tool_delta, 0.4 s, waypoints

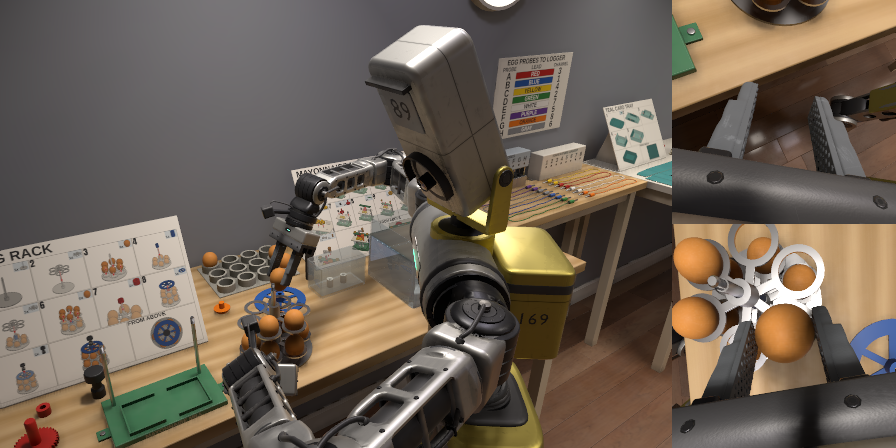R -125 576 997, -35 88 -31, -66 0 75, 42. L -113 630 714, 3 69 72, 100 0 -3, 40. Base. Camera 1617, 0 41 91, 100 0 0

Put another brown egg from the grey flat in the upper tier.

R490501522500500499495 L500500500
